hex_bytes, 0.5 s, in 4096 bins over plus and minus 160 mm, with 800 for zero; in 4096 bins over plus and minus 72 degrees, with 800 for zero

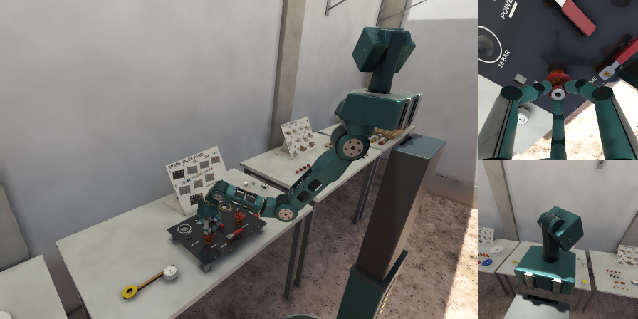R -106 770 911, 1 100 0, 80 -1 -59, 25, tips 0 -21 152, 18 10 153, -18 11 153. Base. Camera 899, 2 42 91, 100 -4 0

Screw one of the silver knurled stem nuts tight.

8007FE7F780D7FF799FE38008917D57587A97C089F7A37BB800800800
